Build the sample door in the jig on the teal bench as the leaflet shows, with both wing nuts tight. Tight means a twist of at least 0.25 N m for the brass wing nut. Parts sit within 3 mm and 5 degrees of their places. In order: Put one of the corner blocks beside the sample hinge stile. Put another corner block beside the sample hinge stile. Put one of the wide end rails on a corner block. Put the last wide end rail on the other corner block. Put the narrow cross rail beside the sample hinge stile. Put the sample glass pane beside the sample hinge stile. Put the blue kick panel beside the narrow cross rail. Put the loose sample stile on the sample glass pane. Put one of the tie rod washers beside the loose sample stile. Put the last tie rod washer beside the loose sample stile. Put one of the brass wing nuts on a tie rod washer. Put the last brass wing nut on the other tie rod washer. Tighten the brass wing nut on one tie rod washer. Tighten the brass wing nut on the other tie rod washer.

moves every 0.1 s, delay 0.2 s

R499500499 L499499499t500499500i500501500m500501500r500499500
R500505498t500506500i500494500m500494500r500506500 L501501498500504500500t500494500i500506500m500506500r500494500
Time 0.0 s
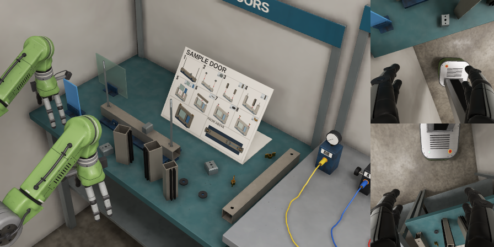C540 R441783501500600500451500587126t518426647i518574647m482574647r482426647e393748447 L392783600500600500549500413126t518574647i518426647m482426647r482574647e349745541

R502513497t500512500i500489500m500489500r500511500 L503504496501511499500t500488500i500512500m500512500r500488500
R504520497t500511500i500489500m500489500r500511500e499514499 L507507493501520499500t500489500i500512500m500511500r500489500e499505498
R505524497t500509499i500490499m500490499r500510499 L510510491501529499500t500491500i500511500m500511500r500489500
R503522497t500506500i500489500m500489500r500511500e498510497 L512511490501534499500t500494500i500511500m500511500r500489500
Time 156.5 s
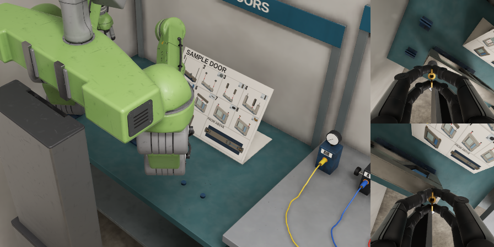C540 R496768603500600500598500478000t518494646i518507647m482506645r482493645e495720526 L431758662500600499597500478000t518505646i518492646m482493645r482506646e426713587

R498501500
R498500498
R498500497
R499501497
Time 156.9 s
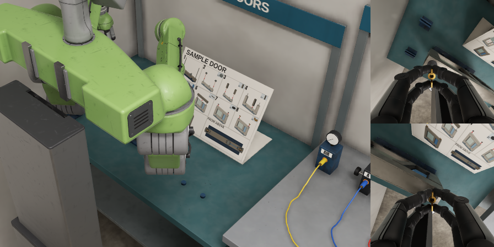C540 R496769602500600500598500478000t518494646i518507647m482506645r482493645e494720526 L432758662500600499597500478000t518505646i518492646m482493645r482506646e426713587

R500501497
R500500498
R500499499
hold
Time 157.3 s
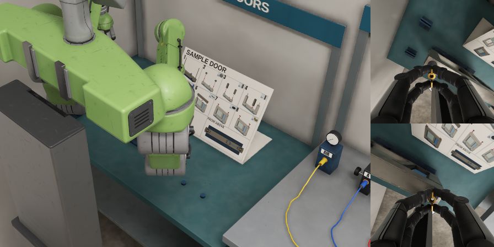C540 R496770602500600500598500478000t518494646i518507647m482506645r482493645e494721526 L432758662500600499597500478000t518505646i518492646m482493645r482506646e426713587

R500499499
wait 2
R500500499
R500501499 Li500543468
R500501499
hold
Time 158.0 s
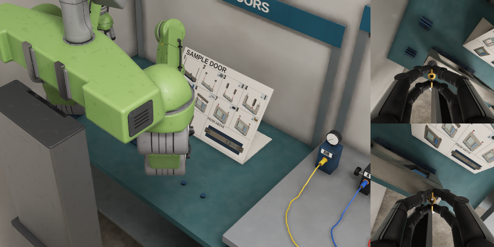C540 R496770602500600500598500478000t518494646i518507647m482506645r482493645e495721526 L432758662500600499597500478000t518505646i518492646m482493645r482506646e426713587

R500500500
hold
hold
R500499499t501531479
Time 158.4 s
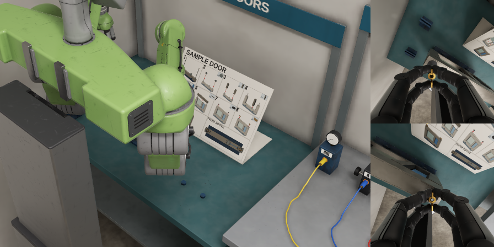C540 R496770602500600500598500478000t518494646i518507646m482506645r482493645e495721526 L432758662500600499597500478000t518505646i518492646m482493645r482506646e426713587

hold
R500499500
hold
hold
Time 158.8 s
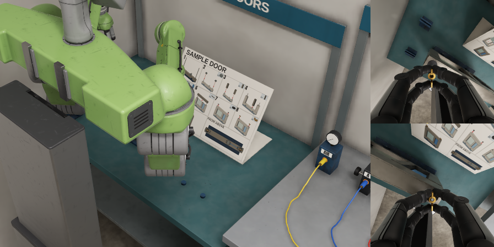C540 R496770602501600501598500478000t519494646i518507646m482506645r482492645e494722526 L432758662500600499597500478000t518505646i518492646m482493645r482506646e426713587

hold
L500509499
L501517499
L501519499
L500514499
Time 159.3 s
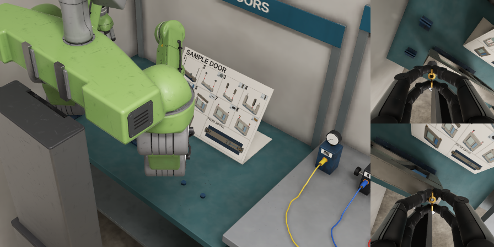C540 R496770602501600501598500478000t519494646i518507646m482506645r482492645e494722526 L432762662500600499597500478000t518505646i518492646m482493645r482506646e426715587

L500508499
hold
hold
hold
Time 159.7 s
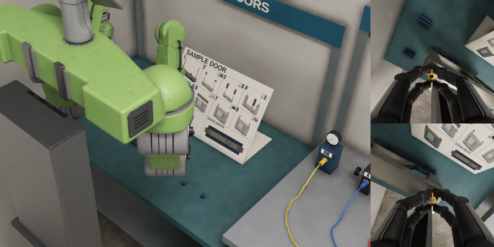C540 R496770602500600501598500478000t519494646i518507646m482506645r482492645e494722526 L432766662500600499597500478000t518505646i518492646m482493645r482506646e426718587

Lt500470480m500541466r500458464
hold
L500499500
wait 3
L500500499
L500502498
L500504497501499500500
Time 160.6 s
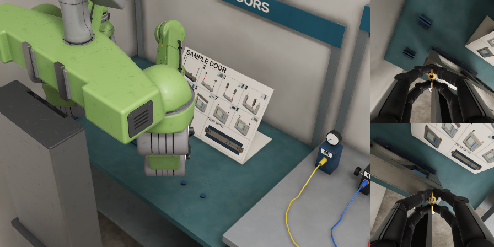C540 R496770602500600501598500478000t519494646i518507646m482506645r482492645e494722526 L432766662500600499597500478000t518505646i518492646m482493645r482506646e426718587

L500504498
L500505499
L500505499
R500499499500500500500 L500499499
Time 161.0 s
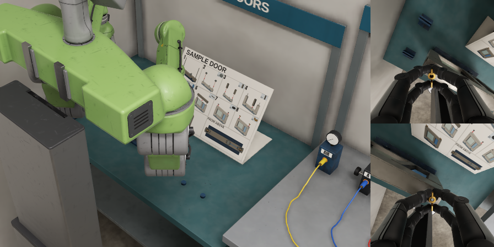C540 R496770602501600501598500478000t519494646i518507646m482506645r482492645e494722526 L432768662500600500598500479000t518505646i518492646m482493645r482506645e426719586

hold
hold
hold
hold
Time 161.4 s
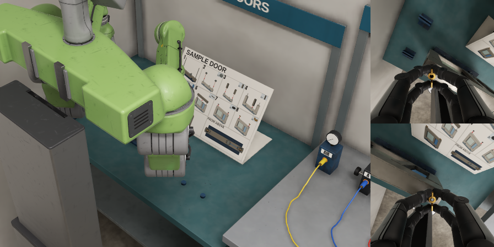C540 R496770602501600501598499478000t519494646i518507646m482506645r482492645e494722525 L432768662500600500598500479000t518505646i518492646m482493645r482506645e426719586

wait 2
L500499499
L501500500
L501501500
L500502500
L499502500
L498500500
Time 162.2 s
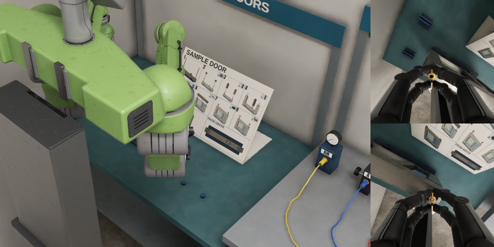C540 R496770602501600501598499478000t519494646i518507646m482506645r482492645e494722526 L432768662500600500598500478000t518505646i518492646m482493645r482506645e426720586

L498500499
L499500498
L500500498
L501500498
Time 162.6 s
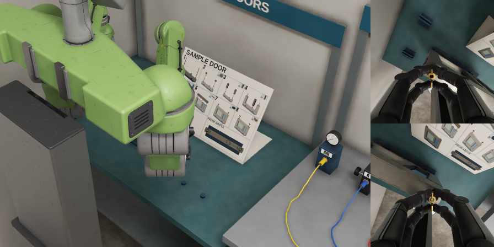C540 R496770602501600501598500478000t519494646i518507646m482506645r482492645e494722525 L432769662500600500598500478000t518505646i518492646m482493645r482506645e426720586

L502500498
L502500499
L501501500
L500500501
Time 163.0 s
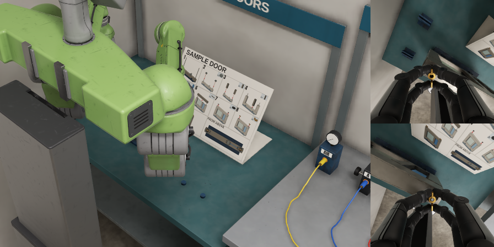C540 R496770602501600501598499478000t519494646i518507646m482506645r482492645e494722525 L432769662500600500598500479000t518505646i518492646m482493645r482505645e426720585

L499500501
L498500501
L498500500
L498500499
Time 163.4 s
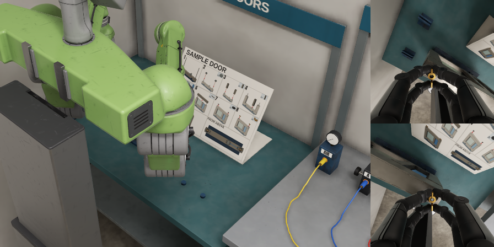C540 R496770602501600501598500478000t519494646i518507646m482505645r482492645e494722526 L432769662500600500598500478000t518505646i518492646m482493645r482506645e426720586

L498500498
L500500497
L500500498500500500500
L501500500
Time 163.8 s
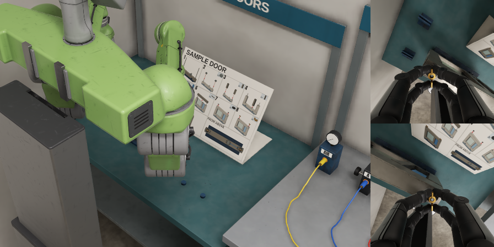C540 R496770602501600501598499478000t519494646i518507646m482506645r482492645e494722525 L432770661500600500598500478000t518505646i518492646m482493645r482506645e426720585

hold
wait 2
L500500499
L500501499
L500502499
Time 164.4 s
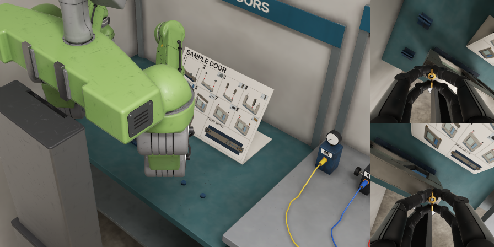C540 R496770602501600501598499478000t519494646i518507646m482506645r482492645e494722525 L432770662500600500598500478000t518505646i518492646m482493645r482506645e426720586

L500501500500501500500
hold
L500499500500500500500
hold
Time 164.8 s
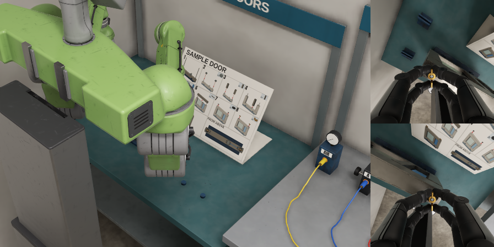C540 R496770602501600501598500478000t519494646i518507646m482506645r482492645e494722526 L432771662500600500598500478000t518505646i518492646m482493645r482506646e426721586

R500500499500502500500 L500500500500502500500
R500500499500509500500 L500500500500509500500
R500500499499518501500 L500500500500518500500
R500500500499529501500 L500500500499529500500
R500500500499539501500t499530480r500539472 L500500500499540500500
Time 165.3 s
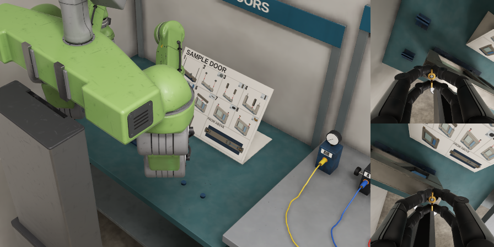C540 R496770602501600501594500466000t519494646i518507646m482506645r482492645e494723526 L432771662500600500594500466000t518505646i518492646m482493645r482506646e426722585

R500500500500548500500 L500500500500549500500
R500500500500554500500 L501500500500555500500
R500500500500557501500 L501500500500558500500
R500500500500557501500 L501500500500558500500
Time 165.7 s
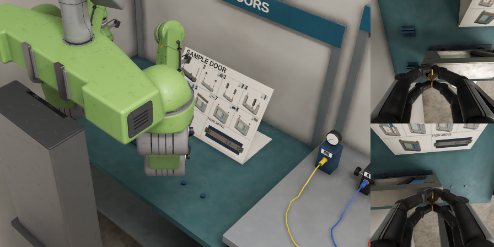C540 R496770602501600501555500416000t518494646i518507646m482506645r482493645e494726527 L431771661500600500554500416000t518505646i518492646m482493645r482506646e426724586

R500500500500557501500 L501500500500558500500
R500500500500557501500 L501500500500559501500
R500500500500557501500 L501500500500558501500
R500500500501557501500 L501500500500558500500
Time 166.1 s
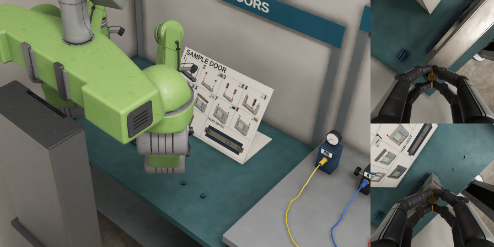C540 R496770602501600500476501403000t518494646i518507646m482506645r482493645e494729528 L431771662500600500475500403000t518505646i518492646m482493645r482506646e426728587

R501500500501557501500 L501500499500559500500e500502501
R501500499501557501500e501503501 L501500499500559500500
R501500499501557501500e501500500 L501500499500558500500e501501501
R501500499501557501500e501498499 L501500499500558500500
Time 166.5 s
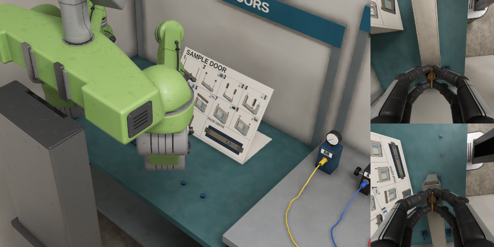C540 R496770602501600500413501450000t518494646i518507646m482506645r482493645e494732529 L431771662500600500412500453000t518505646i518492646m482493645r482506646e426729588

R501500499501557501500 L501500499501558500500e501500500
R501500499501558500500e500502500 L501500499501558500500
R501500499501557500500e500501499 L501500499501557500500e501501501
R501500499501557500500e500500500 L501500499500558500500e501500501
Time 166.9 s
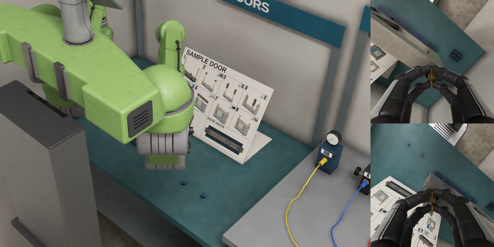C540 R496770603500600500408500540000t518494646i518507646m482506645r482493645e495731529 L431771662500600500410500543000t518505646i518492646m482493645r482506646e426729588

R501500499501557500500e500501501 L501500498500558500500e501499500
R501500499501557499500 L501500498501558500500
R501500498501557499500e499503499 L501500498501557500500e500502500
R501500498501557499500 L500500498500557500500
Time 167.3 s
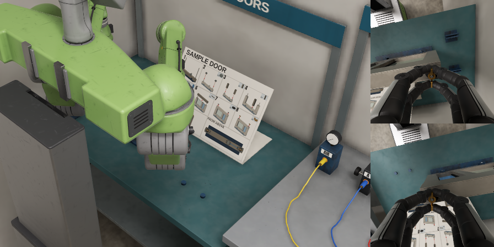C540 R496770603500600500466500594000t518494646i518507646m482505645r482492645e495731529 L432771662500600500470500595000t518505646i518492646m482493645r482506646e426730588

R500500498501557499500e499501499 L500500499500558500500e500501501
R500500498501557499500 L500500499500558499500
R500500498501557499500 L500500499500557499500
R500500499500555500500 L500500499500555499500
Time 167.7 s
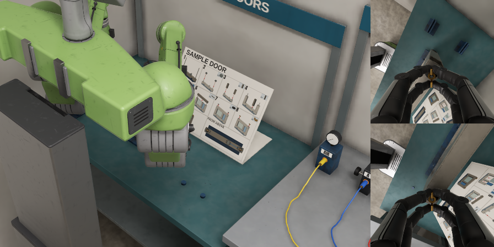C540 R496770602500600500536500593000t518494646i518507646m482506645r482493645e495732529 L432771662500600500541501591000t518505646i518492646m482493645r482505645e426730588

R500500499500546500500 L500500499500547500500
R500500499500534499500 L500500499500535500500
R500500499500518499500 L500500499500518499500
L500500500500506499500
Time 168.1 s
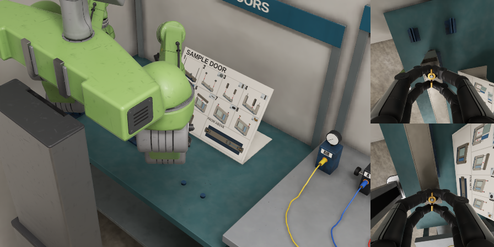C540 R496771602500600501587499549000t518494646i518507646m482506645r482493645e495735529 L432771662499600500590500543000t518505646i518492646m482493645r482505645e426733589

hold
hold
hold
hold
R500500500
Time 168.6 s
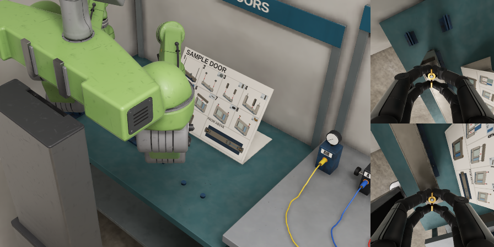C540 R496771602500600501588499547000t518494646i518507646m482505645r482492645e495735529 L432771662500600500591500541000t518505646i518492646m482493645r482505645e426734589

R500501500
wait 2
R500500499500500500500
hold
R500500500
Li500542469m500542465r500458465
Rt500525485i500461471m500465475r500533479 Lt500476486i500536477m500536474r500464474
Rt500510496i500483492m500485493r500514494 Lt500490495i500515493m500516492r500484492
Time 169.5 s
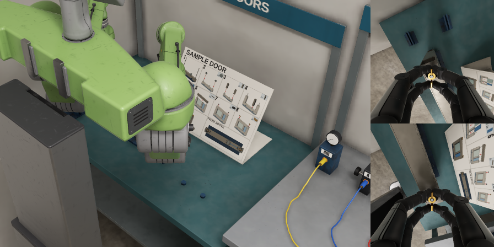C540 R496771602500600502588499547000t518494646i518507646m482506645r482492645e495736529 L432771662500600500591500541000t518505646i518492646m482493645r482506646e426734589

R500501500499500499500t500499500i500500501m500500501r500500501 L500500500t500501500i500500501m500500501r500500501
R500501500499498499500t500499500i500501500m500501500r500499500 L499500500500498500500t500501500i500499500m500499500r500501500
R500501500499496500500t500499499i500501499m500501499r500499499 L499500500500496500500t500502500i500499500m500499500r500501500
R500501500499491500500t500499499i500501499m500502499r500499499 L499499500500491500500t500502499i500499499m500499499r500501499
R500500500500486500500t500495499i500505499m500505499r500496499 L499498499500485500500t500505499i500496499m500496499r500505499
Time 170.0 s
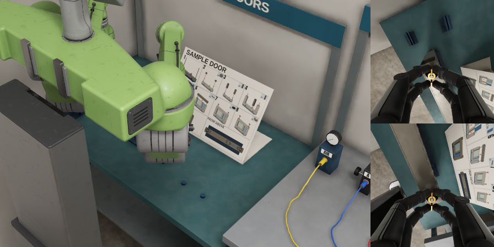C540 R496771603500600501587499550002t518491647i518509647m482507646r482489646e495735530 L432771662500600500590500543002t518508647i518490647m482490646r482508646e426733589

R500499499500475500500t500488500i500512500m500511501r500490500 L499497498500474500500t500512500i500490500m500489500r500511500
R500498497500464500500t500486501i500517500m500515501r500484500 L500498497500464500500t500518500i500486500m500483500r500515501
R500498497500455500500i500511500r500484500 L500498497500454500500t500512501i500490501m500487501r500512501
R500499497500449500500r500492500 L501499497500448500500t500505500i500494500m500495500
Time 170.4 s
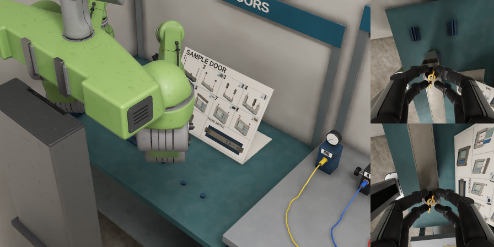C540 R496771603500600500559500581028t518478646i518522647m482519646r482476646e495734530 L431771662500600500564500577028t518523646i518479646m482477646r482519646e426731588

R500499498500445500500m500503500r500501500 L500498498500445500500t500499500m500501500
R500499498500444500500r500505500 L500499499500444500500t500499500
R500499499500444500500m500501500e500495501 L500499499500444500500r500501500e500493500
R500499498500444499500 L500499498500444500500
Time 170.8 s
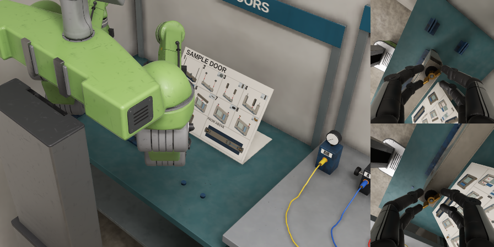C540 R496771603500600500484500599033t518476647i518525646m482524646r482474646e495732529 L431771662500600500489500599033t518525646i518476646m482475646r482524647e426727587

R500499498500445499500 L500498498500445500500
R500499498500445500500 L500498498500444500500
R500499498500445500500 L500499498500444500500
R500499498500444500500 L500499498500444500500
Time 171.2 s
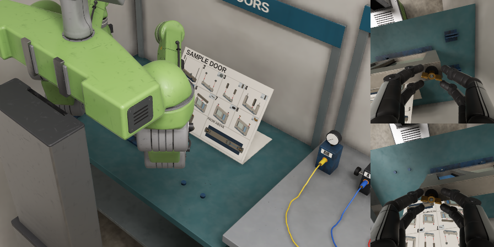C540 R496771603500600500418500558033t518476647i518525646m482524646r482475646e495730528 L432771662500600500421500561033t518525646i518475646m482475646r482524647e426724586

R500499498500444500500 L500499499500445500500
R501499498500445500500 L500499499500445500500
R500499499500445499500e502495500 L500499498500444500500e500493501
R500499499500444499500e499497502 L500499498500444500500e500499501
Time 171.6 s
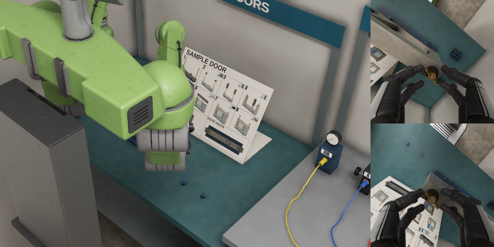C540 R496771603500600501402500481033t518476647i518525646m482524646r482476646e495727527 L431771662500600500401500486033t518525646i518475646m482475646r482524647e426719586

R500499498500444499500 L500499498500445500500
R500499498500444500500 L500499498500444500500e500499502
R500499498500445500500e500495500 L500498498500444500500e500501502
R500499498500445500500e500500501 L500499498500444500500e500501502
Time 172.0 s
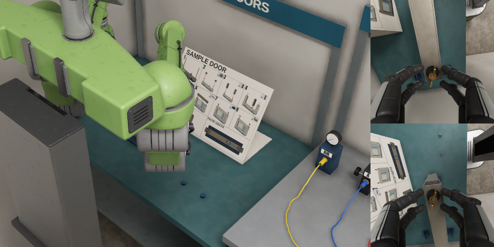C540 R496771603500600501445501416033t518476647i518525646m482524646r482476646e495725527 L431771662500600500442500419033t518525646i518475646m482475646r482524647e426718585

R500500498500445499500 L500499498500444500500e500501502
R500499498500444499500e499496500 L500499499500444500500e500500502
R500499498500444500500e500499501 L500499498500444500500e501501502
R500500498500445500500e501503502 L500499498500444500500e501501501
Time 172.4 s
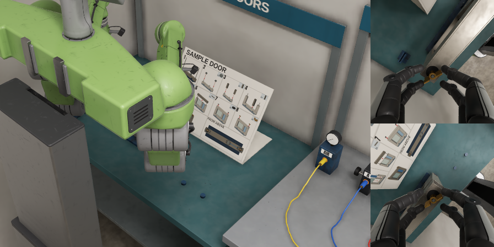C540 R496771603501600501522501402033t518476647i518525646m482524646r482476646e494723526 L431771662500600499518499402033t518525646i518475646m482475646r482524647e426718586

R501499498500445500500e500503502 L501498498500444500500e501500501
R500499498500444499500e502501502 L501498499500444500500e501500502
R500499498500444499500 L500499498500444501500
R500499498500444500500 L500499498500444501500e500501501
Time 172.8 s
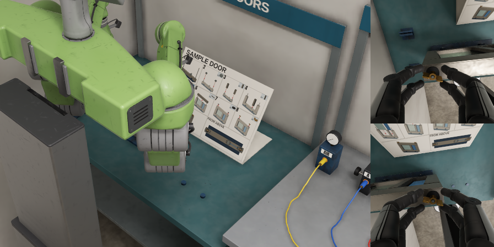C540 R496771603501600501579500439033t518476647i518525646m482524647r482476646e495725527 L432771662500600499577499437033t518525646i518475646m482475646r482524647e426718586

R500499498500445500500 L500499498501445500500
R500499498500446500500 L500499498501446500500e500501501
R500499498500453500500 L500498498500453500500
R500499498500464500500 L500499498500463500500
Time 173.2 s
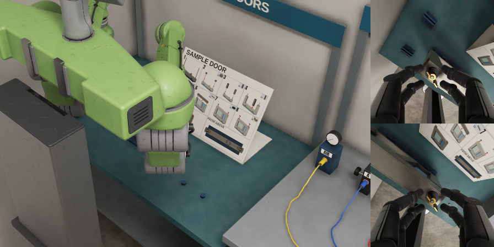C540 R496771603500600501597500523033t518476647i518525646m482525647r482476646e495721526 L432770662500600500598500520033t518525646i518475646m482475646r482524647e426718585

R501499499500479499500 L500499498500479500500
R500499499 L500499498500492500500
R500499498500499500500
R500499498
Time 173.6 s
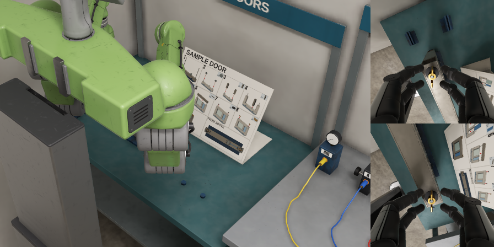C540 R496771603501600501588499547033t518476647i518525646m482525647r482476646e494719526 L432771662500600500589500545033t518525646i518475646m482475646r482524647e426716585

hold
hold
hold
R500498497 L500498498
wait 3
